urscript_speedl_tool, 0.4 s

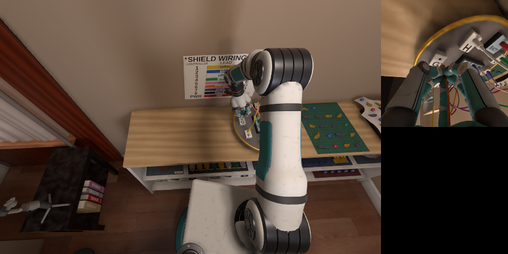R 298 747 556, 40 89 -19, 84 -44 -31, 4, tips 0 -11 143, 10 -4 143, 6 8 142, -6 7 143, -10 -4 143. Base. Camera 864, 0 85 53, 100 0 0

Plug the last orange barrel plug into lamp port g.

speedl(in_tool([0.002, -0.017, 0.034, 0.06, 0.01, 0.00]), a=5)
rq_move(240)
set_thumb([0.000, 0.000, 0.000])
set_index([0.000, 0.000, 0.000])
set_middle([0.000, 0.000, 0.000])
set_ring([0.000, 0.000, 0.000])
set_little([0.000, 0.000, 0.000])
set_base([0.000, 0.000, 0.000])
